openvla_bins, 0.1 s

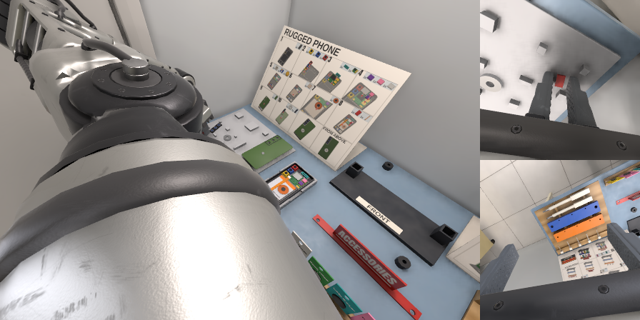R 333 183 -179, 0 65 76, -40 -69 60, 110. L -128 -107 736, 15 49 86, -79 -46 40, 18. Base. Head 66 49. Camera 506, 0 -65 -76

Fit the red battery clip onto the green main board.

128 128 128 128 128 128 255 128 128 128 128 128 128 19 128 128 128 128 128
